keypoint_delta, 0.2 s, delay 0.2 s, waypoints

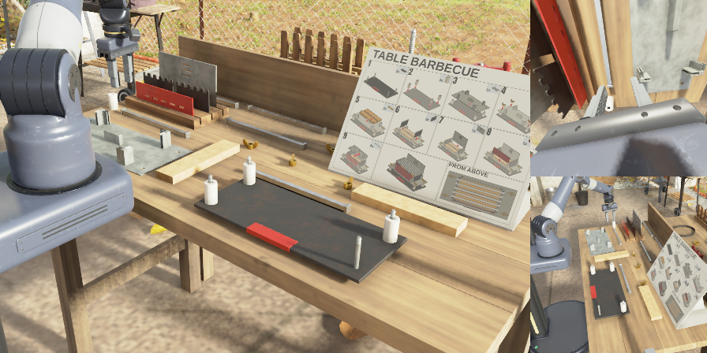R -381 465 1490, 0 100 0, -46 0 -89, 45. Base. Camera 582, 1 45 89, 100 -2 0

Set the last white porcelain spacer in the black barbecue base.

R452522587500499500499500501 B500501500
